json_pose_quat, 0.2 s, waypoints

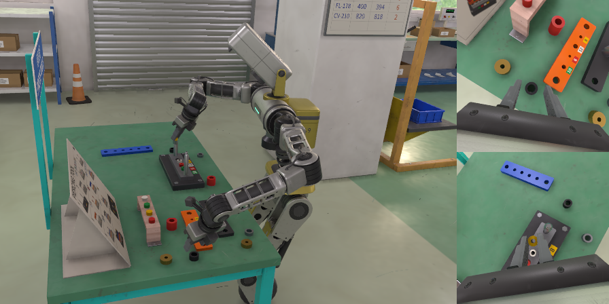R 427 -139 151, 40 -30 -87, -60 -80 -1, 18. L 393 513 56, 26 -43 -86, -86 -51 0, 46. Base. Camera 505 1631 861, -16 -90 -40, -99 15 6
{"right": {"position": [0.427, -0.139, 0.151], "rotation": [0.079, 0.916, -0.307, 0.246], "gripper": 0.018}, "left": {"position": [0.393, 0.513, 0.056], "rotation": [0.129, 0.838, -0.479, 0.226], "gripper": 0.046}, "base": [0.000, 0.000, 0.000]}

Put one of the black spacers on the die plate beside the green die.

{"right": {"position": [0.416, -0.139, 0.104], "rotation": [0.087, 0.911, -0.326, 0.238], "gripper": 0.000}, "left": {"position": [0.393, 0.512, 0.056]}}
